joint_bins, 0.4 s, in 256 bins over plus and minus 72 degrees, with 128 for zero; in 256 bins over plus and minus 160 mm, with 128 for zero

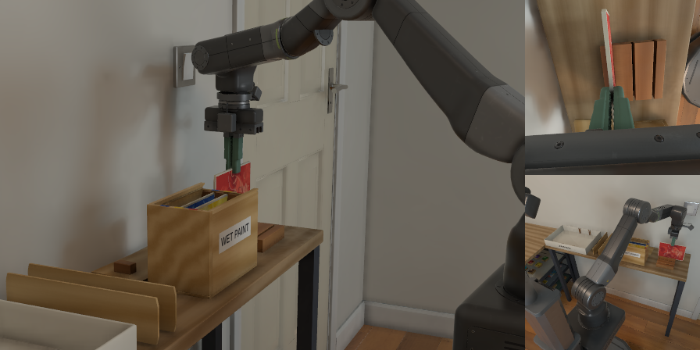R joints 10 61 41 0 77 71, 736 -180 148, 0 1 -100, -99 -16 0, 3. Torso joints 467. Camera -145 1172 460, 50 -84 -20, -86 -52 2

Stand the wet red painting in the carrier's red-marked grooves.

126 118 123 128 143 130 0 128
